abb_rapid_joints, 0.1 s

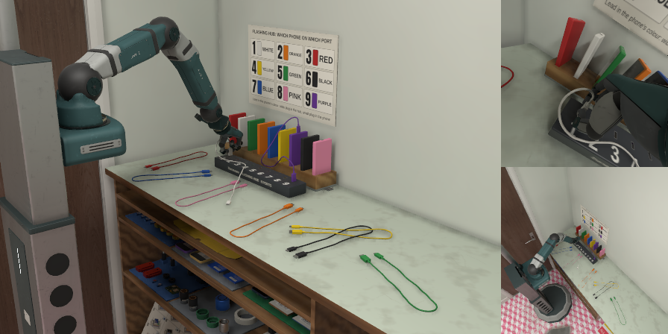R joints -18 66 82 -11 21, 697 235 51, 5 24 -97, 100 2 5, 4, tips 19 33 106, 19 60 108, 6 45 63. Torso joints 742. Base. Camera -550 -1573 732, 56 76 -32, 80 -60 -1
MoveAbsJ [-18.0,66.5,82.2,-10.8,21.1], vmax, fine, tool0;
g_MoveTo 4.2;
Set_thumb [19.3,33.1,106.1];
Set_index [18.5,59.6,107.8];
Set_middle [6.4,44.9,62.8];
Set_torso [741.5];
Set_base [0.0,0.0,0.0];

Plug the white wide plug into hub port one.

MoveAbsJ [-17.9,67.6,81.6,-10.9,21.1], vmax, fine, tool0;
g_MoveTo 0.0;
Set_thumb [20.1,49.5,97.2];
Set_index [21.6,43.8,98.5];
Set_middle [6.4,44.5,62.6];
